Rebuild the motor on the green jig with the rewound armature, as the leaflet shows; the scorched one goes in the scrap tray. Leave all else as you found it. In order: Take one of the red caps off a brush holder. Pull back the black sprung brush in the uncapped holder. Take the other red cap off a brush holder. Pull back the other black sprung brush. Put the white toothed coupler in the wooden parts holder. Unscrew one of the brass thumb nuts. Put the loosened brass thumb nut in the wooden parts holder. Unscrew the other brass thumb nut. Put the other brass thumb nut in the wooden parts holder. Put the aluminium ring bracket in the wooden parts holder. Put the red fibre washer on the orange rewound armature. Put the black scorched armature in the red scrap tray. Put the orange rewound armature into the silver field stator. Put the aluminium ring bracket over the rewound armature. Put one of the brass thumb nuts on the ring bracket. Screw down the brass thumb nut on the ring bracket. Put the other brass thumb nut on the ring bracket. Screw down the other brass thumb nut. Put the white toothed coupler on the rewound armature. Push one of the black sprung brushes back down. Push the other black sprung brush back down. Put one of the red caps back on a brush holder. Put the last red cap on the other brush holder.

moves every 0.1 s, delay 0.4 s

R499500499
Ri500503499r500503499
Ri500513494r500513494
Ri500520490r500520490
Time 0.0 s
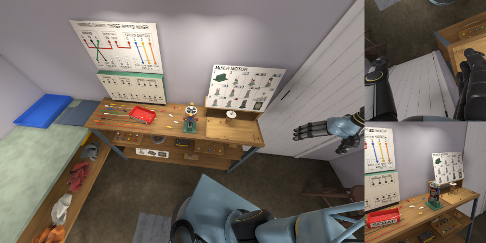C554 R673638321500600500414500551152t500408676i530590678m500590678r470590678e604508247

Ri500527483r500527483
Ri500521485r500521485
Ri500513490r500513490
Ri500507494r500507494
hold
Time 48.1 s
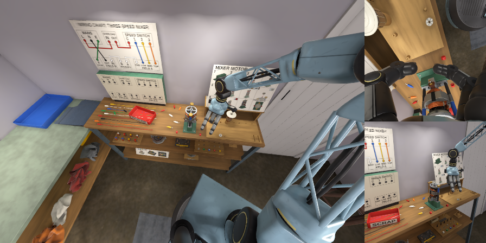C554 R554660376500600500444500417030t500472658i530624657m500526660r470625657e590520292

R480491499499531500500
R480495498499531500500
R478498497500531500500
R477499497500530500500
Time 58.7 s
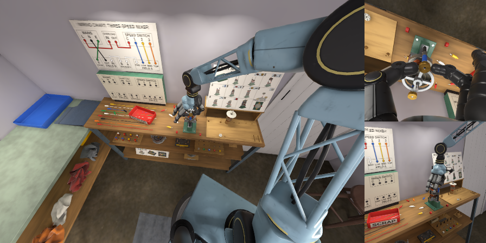C554 R514653374500600500401500489025t500474657i530603672m500522659r470604671e566517294

R501500499500543500500i500510492r500510493
R500500499500528500500r500506495
R499501499500511499500i500504497
Rr500502498
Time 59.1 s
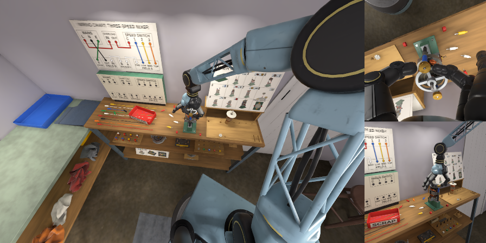C554 R514653375500600500417500556030t500472657i530614666m500525659r470613666e559516291

R499501498
hold
hold
R500500499501498500500t500504500m500497500
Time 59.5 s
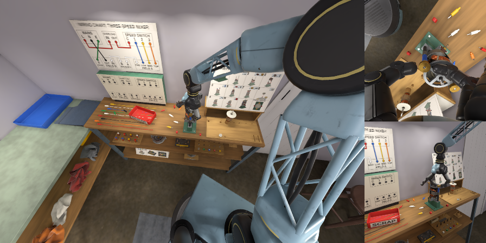C554 R514653375500600500448500586030t500472658i530624658m500525660r470623658e555515290

R499500499501495500500t500503499i500499501m500496498
R500500499500493500500t500510495i500495504m500483492r500495504
R500501499500489500500t500502500i500500499m500498500r500501500
R500501499500475500500t500502499i500501500m500496499r500500501
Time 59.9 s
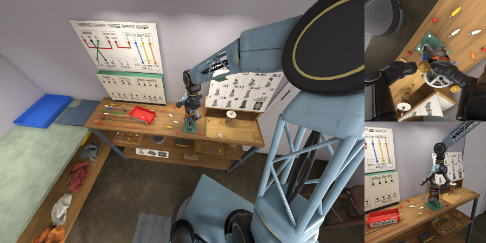C554 R514653375500600500448500585030t500472658i530625657m500525660r470624657e555515290

R499501498500461500500t500509496i500496503m500485493r500496504
R499501499500455501500t500516491i500494505m500474484r500493506
R500501499500454501500t500513493i500492506m500479487r500491508
R500501498500454500500t500512495i500492506m500481491r500491507
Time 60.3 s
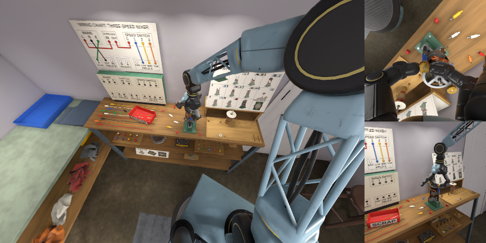C554 R514653375500600500439500579018t500477656i530622659m500518658r470622659e556515289

R500501498500454500500t500508497i500492505m500486494r500492506
R500501498500454500500t500505499i500492505m500491497r500493505
R500501498500453500500t500503500i500492505m500493498
R500502498500452500500t500502500i500493504m500495499
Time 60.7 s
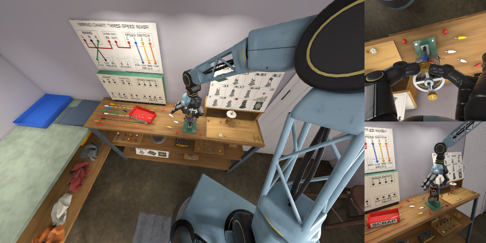C554 R514653375500600500404500528017t500478656i530617662m500518658r470617663e562516292

R500502499500457500500t500502500i500494504m500497499
R500502499500474500500t500501500i500496503m500498499r500502498
Ri500500501r500504497
Rt500500501i500504498m500498499r500506495
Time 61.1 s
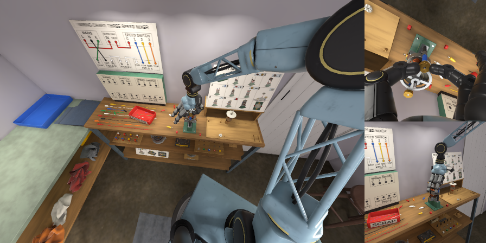C554 R514652374500600500408500460017t500478657i530608669m500518659r470609670e569518294

Ri500508495r500503498
Ri500505497m500499500
R499502498500504500500t500500499i500499501r500498501
R499502499500511500500t500500499i500495503m500500501r500497502
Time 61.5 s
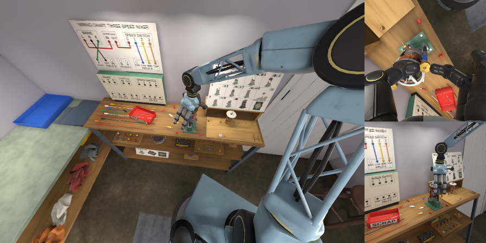C554 R514652374500600500432500427019t500477657i530602672m500519659r470608670e573520296

R500502499500527500500m500501500
R500501499500541500500t500499500
R499500499500547500500m500501499
R499500499500548500500t500496500m500503499
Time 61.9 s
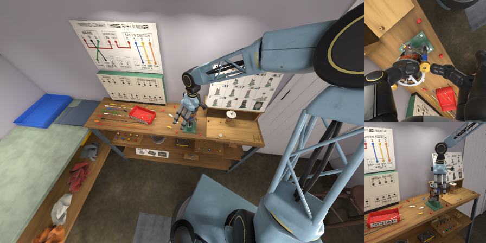C554 R514652374500600500431500428020t500476658i530608669m500519659r470612667e573520296

R500501499500548500500t500496500m500504500
R500500499500547500500t500496500m500503500
R500500500500546499500t500499500i500509494r500507495
R500500500500545499500i500514491m500501501r500510492
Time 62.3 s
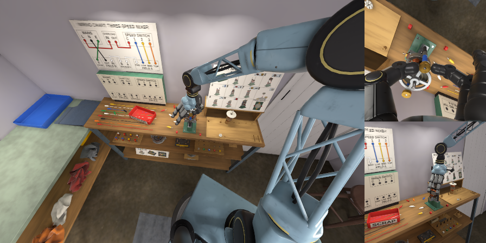C554 R514653374500600500404500472023t500475657i530604672m500521659r470610668e567518294

R500500499500545500500i500514490r500511491
R501500499500544500500i500511491r500508493
R500500499500529500500i500508494r500505496
R499501499t500500501r500503498
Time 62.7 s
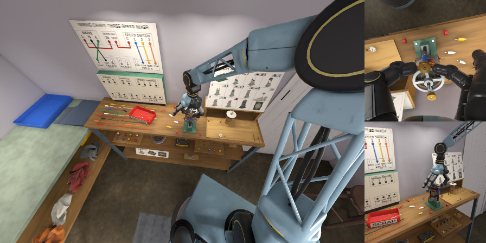C554 R514653375500600500409500541030t500472657i530606671m500525659r470612668e560516291

Ri500503498
hold
Rt500502500m500499500
R500500499500498500500t500505500m500495500r500500499
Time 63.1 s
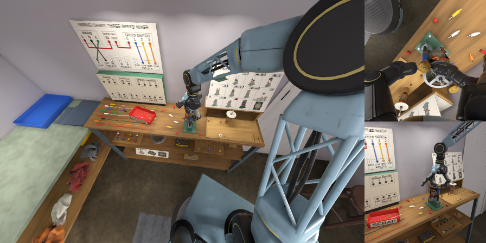C554 R514653375500600500447500585030t500472657i530622659m500525660r470623658e555515289

R500500499500496500500t500505498i500499501m500492497r500499500
R500501499500494500500t500501500i500499500m500499500r500501499
R499501498500490500500t500502500m500500501
R499500498501477500500t500504498i500499501m500491497r500503497
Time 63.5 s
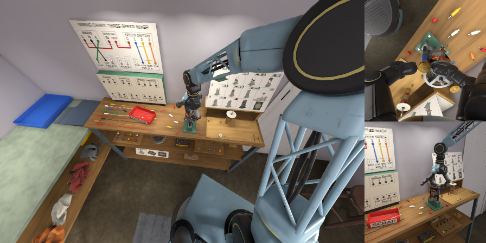C554 R514653375500600500448500585030t500472658i530625657m500525660r470624658e555515289

R500500499501462500500t500511494i500498501m500480489r500499501
R500501499500455500500t500514492i500495504m500477486r500494505
R500501499500454500500t500510495i500492506m500483491r500492506
R499500499500454500500t500508497i500492506m500486494r500492506
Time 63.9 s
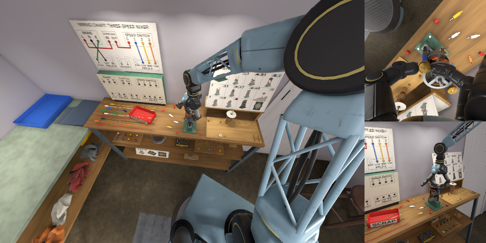C554 R514653375500600500442500581022t500475657i530622659m500521659r470620661e556515290

R500500498500454500500t500505499i500492505m500491497r500493505
R500500499500454500500t500503499i500492505m500493498r500494504
R500501498500453501500t500502499i500492505m500495498
R500501498500453501500t500502500i500492505m500496499
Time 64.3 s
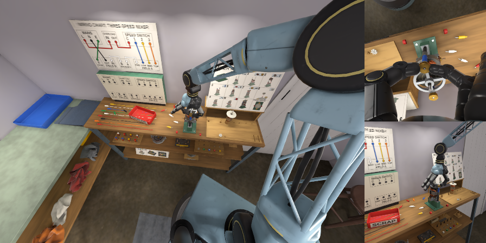C554 R514653374500600500405500530017t500478656i530616664m500518658r470615665e561516292

R500501499500456500500t500501500i500496502m500497499
R499501499500472500500i500501499m500498499r500502498
R499501499500490500500t500501500i500505496r500504497
Ri500508495m500498499
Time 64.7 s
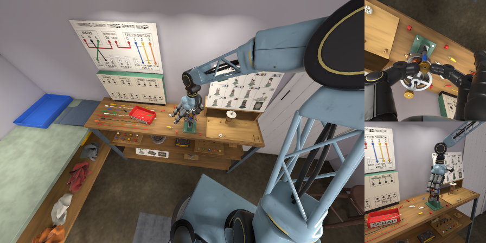C554 R514653374500600500408500462018t500477657i530606671m500518660r470607670e568518294

R499501499500500500500i500509494m500498499r500504497
Ri500508495r500505496
Rt500501500i500507495r500505496
R500501499500501500500t500501500i500504498m500499500
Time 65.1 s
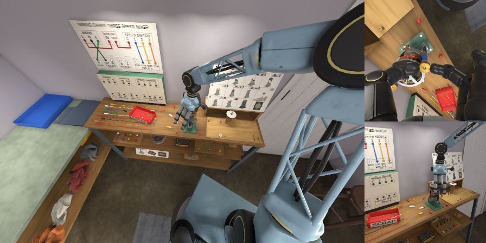C554 R514652374500600500432500427020t500476658i530604672m500519660r470608670e573520296

R500501499500503500500t500501500i500499501r500499501
R500501499500509500500t500499500i500495503m500501500r500496503
R499501499500524500500
R499501499500539500500t500498500m500501500
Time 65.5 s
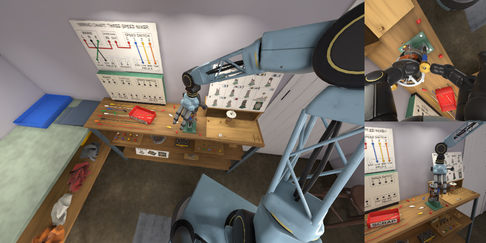C554 R514652374500600500432500427020t500476658i530614665m500519660r470614665e573520297

R499501499500546500500m500501500
R500500499500548499500t500496500m500503500
R500500499500548499500t500496500m500504500
R500500500500547500500t500497500i500503498r500503498
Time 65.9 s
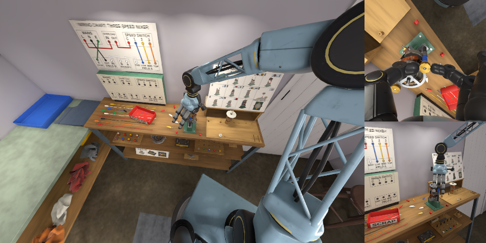C554 R514653374500600500420500440022t500476658i530611667m500521660r470612667e571519296

R500500500500546500500t500499500i500509494r500508494
R501500500500546499500t500501500i500509493r500510492
R500500499500546499500i500509493r500509493
R500500499501544500500i500506495r500506495
